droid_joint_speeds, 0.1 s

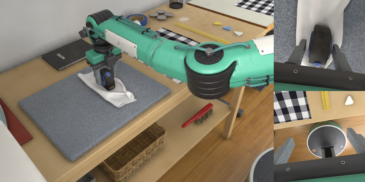R joints 105 16 -90 88 -75 94 -107, 578 6 278, 0 0 -100, 0 -100 0, 110. L joints 70 50 -65 54 75 -85 -2, 719 557 54, 8 0 -100, -7 -100 0, 54. Torso joints 592. Camera 102 962 590, 58 -51 -64, -69 -73 -4

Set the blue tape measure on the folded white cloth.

[0.00, 0.00, 0.00, 0.00, 0.00, 0.00, 0.00, 0.00, 0.07, 0.03, 0.02, 0.06, 0.00, -0.10, 0.02, 0.51, 0.001]
